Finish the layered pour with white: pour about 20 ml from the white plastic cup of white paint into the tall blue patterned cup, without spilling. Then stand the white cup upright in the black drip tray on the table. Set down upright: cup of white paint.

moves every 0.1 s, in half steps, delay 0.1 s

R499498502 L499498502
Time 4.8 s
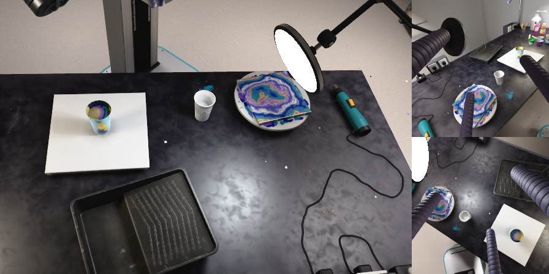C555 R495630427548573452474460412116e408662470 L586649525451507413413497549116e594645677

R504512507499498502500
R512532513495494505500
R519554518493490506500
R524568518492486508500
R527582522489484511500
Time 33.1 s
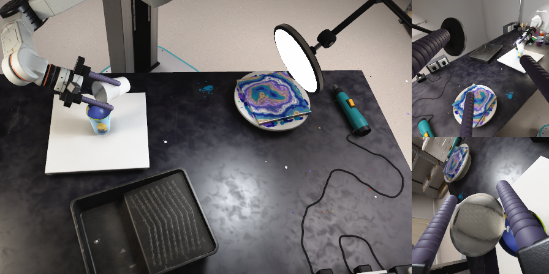C555 R457721432591542503503501400069e366725517 L585649525451507413413497549116e594645676

hold
R501496504499500502500
R501498504493500506500
R501498504487500512500
R501498504482500517500
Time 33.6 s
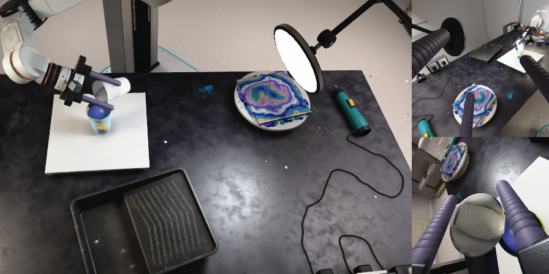C555 R457722432589545502503498400069e366724517 L585649525451507413413497549116e594645676

R501496504479500520500
R501496504477500521500e490476503
R499494502477500521500
R499494502478500518500
R499494502480500518500
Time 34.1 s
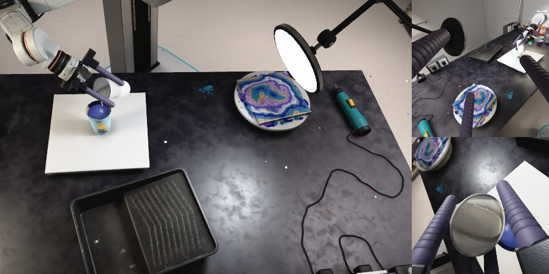C555 R458721432579561491505478403069e364719518 L585649525451507413413497549116e594645676

R499492502483500515500
R501492502487500512500
hold
R499496504499500502500
hold
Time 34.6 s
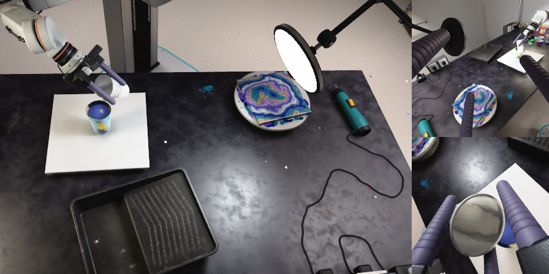C555 R458720432572568483508468406069e363716518 L586649525451507413413497549116e594645676

hold
hold
hold
hold
hold
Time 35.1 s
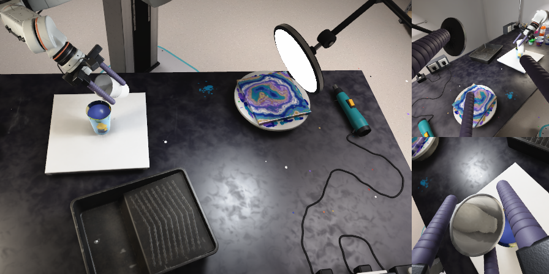C555 R457720432572568483508468406069e362716518 L585649525451507413413497549116e594645676

hold
hold
hold
hold
R502490479493502506500
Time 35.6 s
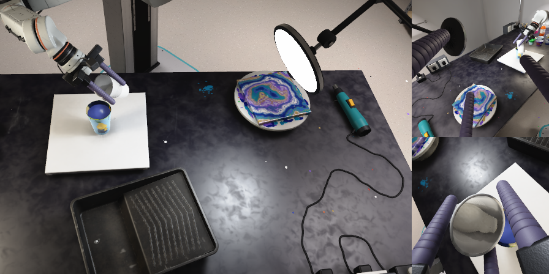C555 R457720432572568483508468406069e362716518 L585649525451507413413497549116e594645676

R505482449487504512500
R507478426482506517500
R509476411479508520500
R508476400477510523500
R506478395476510525500
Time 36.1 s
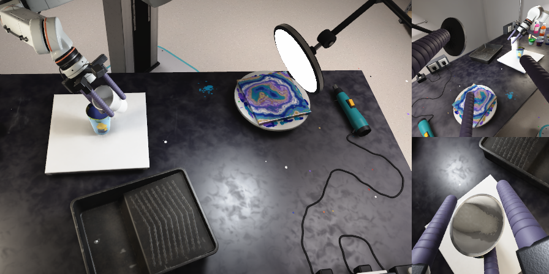C555 R459716414560574470510456411069e366708507 L586649525451507413413497549116e594645676

R506484393474510526500
R505488391474512526500
R505494391474512526500
R505498391476510527500
R503502391478510527500
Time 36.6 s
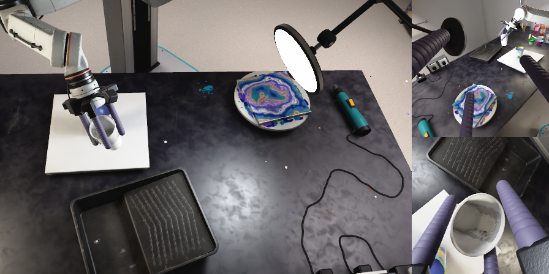C555 R460714383537577449515440421069e376697489 L586649525451507413413497549116e594645677

R502508394480510524500
R503512396484510519500
R505514397489512511500
R507518398491512506500
R507524405495510504500
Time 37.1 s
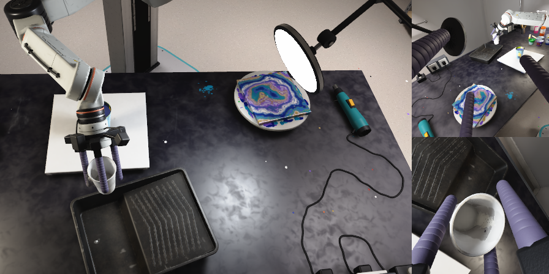C555 R462718353519575437519434427069e392690474 L585649525451507413413497549116e594645677

R507534419498508501500
R504546439498506501500
R501562465
R498572486498502499500
R497574497
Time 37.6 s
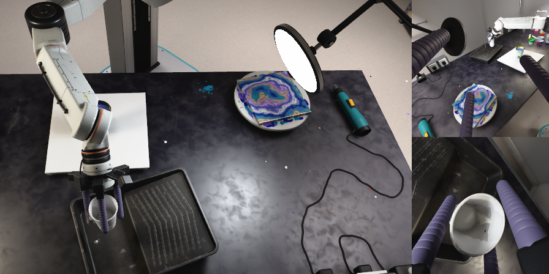C555 R463732336514575435516433427069e408687465 L586649525451507413413497549116e594645677

R498568501
R499554502e505516496
R499536504e507514494
R499520504e507506494
R501510504e507502496
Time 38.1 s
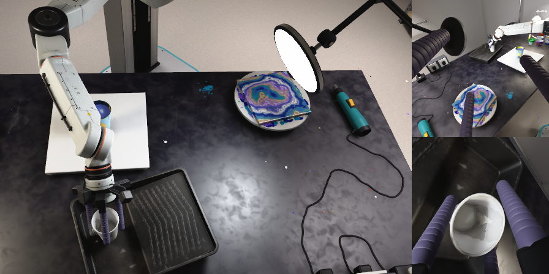C555 R463747335515574435516433427069e409691464 L586649525451507413413497549116e594646677

Re507502496
hold
hold
R499496502
hold
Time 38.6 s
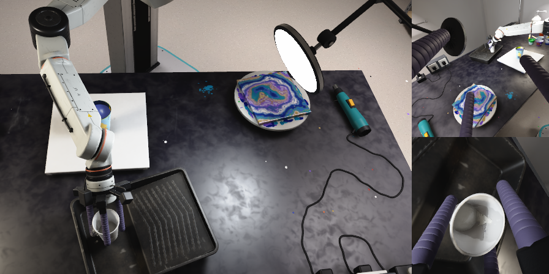C555 R463749335515574435515433427069e409691464 L586649525451507413413497549116e594645677

hold
hold
hold
hold
hold
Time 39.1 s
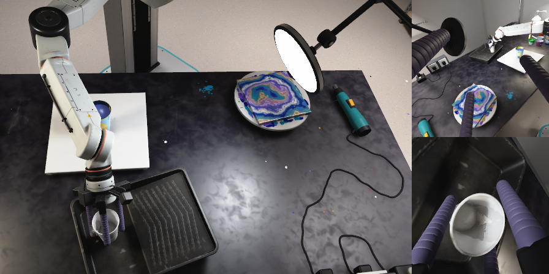C555 R463749335515574435515433427069e409691464 L585649525451507413413497549116e594645677

hold
hold
hold
hold
hold
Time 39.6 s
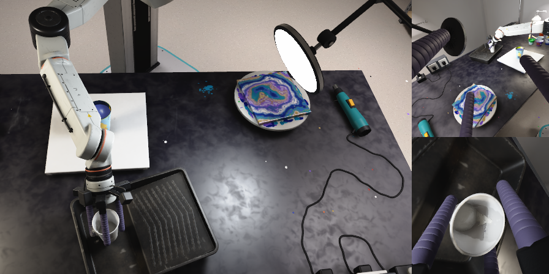C555 R463749335515574435515433427069e409691464 L585649525451507413413497549116e594645677

hold
hold
hold
R499496504500500500519
hold
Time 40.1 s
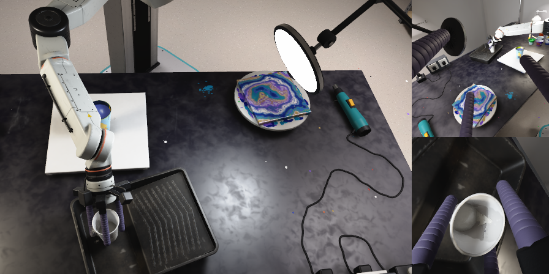C555 R463749335515574435515433427069e409691464 L585649525451507413413497549116e594645677

hold
R501496502
R499494502
R497484511
R496470522500500500508
